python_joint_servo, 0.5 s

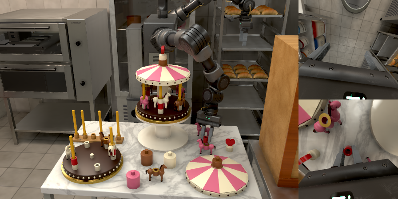R joints -53 118 2 114 -47 -11 62, 310 -586 22, -10 -24 -97, -92 39 0, 23. L joints 131 -10 -115 70 -74 48 168, 527 -26 363, 0 0 -100, 0 100 0, 110. Torso joints 825. Base. Camera 213 -1803 755, -13 91 -40, 99 13 -2
right.servo_j([-0.929, 2.064, 0.038, 1.997, -0.822, -0.192, 1.075])
right.gripper.move(0.023)
left.servo_j([2.282, -0.174, -2.006, 1.224, -1.299, 0.846, 2.928])
left.gripper.move(0.110)
torso.move(0.825)
base.move(0.000, 0.000, 0.000)

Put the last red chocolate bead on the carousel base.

right.servo_j([-0.481, 2.105, -0.131, 2.118, -1.004, -0.028, 1.076])
right.gripper.move(0.021)
left.servo_j([2.282, -0.175, -2.007, 1.222, -1.299, 0.846, 2.927])
